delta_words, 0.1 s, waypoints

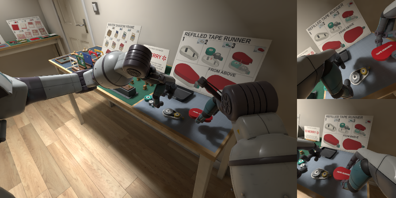R 177 395 448, -37 87 32, 65 0 76, 23, tips 22 28 153, 22 87 154, 9 55 79. L 44 408 564, 1 100 0, -65 0 -76, 25, tips 24 -26 134, 25 -90 135, 8 -54 93. Camera 466, -4 57 82, 100 7 0

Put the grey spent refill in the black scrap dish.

R right 0 tipaway 0 close 15t504529492i505472492m500500500 L right 3 down 5 near 2 tipnear 1 open 1t500501500i500499500m500500500
